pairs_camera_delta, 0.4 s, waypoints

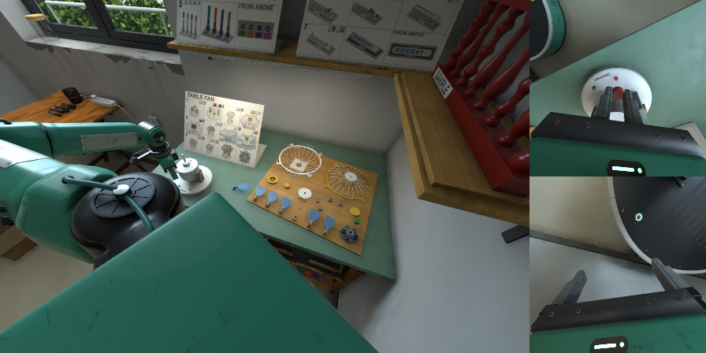R 119 976 519, -1 65 76, -8 -75 65, 110. L -383 -8 796, 0 66 75, -58 -61 54, 19. Base. Head 46 49. Camera 1470, 0 -66 -75

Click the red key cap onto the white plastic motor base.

R: position x=+0 y=+0 z=+0 | L: position x=+0 y=+16 z=+18 rotation rx=+0.1 ry=+0.0 rz=-0.1 grip=-19 | base forward=+0 left=+0 turn_left=+0.0 | head pan=-0.1 tilt=+0.0
